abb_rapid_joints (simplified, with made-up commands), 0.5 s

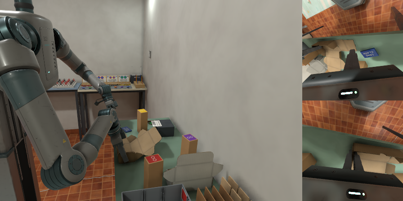R joints 22 25 -65 117 14 -93 67, 443 -60 26, 31 2 -95, -4 100 0, 7. L joints 16 65 -60 123 44 -38 54, 424 261 66, 32 -48 -82, 14 88 -46, 0. Torso joints 884. Base. Camera 381 -886 619, 21 93 -31, 98 -21 3
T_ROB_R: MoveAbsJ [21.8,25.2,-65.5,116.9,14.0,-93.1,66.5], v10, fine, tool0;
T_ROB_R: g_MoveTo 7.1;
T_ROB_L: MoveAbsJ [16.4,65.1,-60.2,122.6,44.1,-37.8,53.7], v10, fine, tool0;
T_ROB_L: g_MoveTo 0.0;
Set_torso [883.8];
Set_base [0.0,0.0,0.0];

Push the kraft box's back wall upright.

T_ROB_R: MoveAbsJ [21.8,25.2,-65.4,116.7,14.2,-93.0,66.5], v10, fine, tool0;
T_ROB_R: g_MoveTo 4.2;
T_ROB_L: MoveAbsJ [24.1,65.3,-69.8,117.9,56.9,-26.9,23.9], v80, fine, tool0;
T_ROB_L: g_MoveTo 49.4;
Set_base [0.1,0.1,0.0];
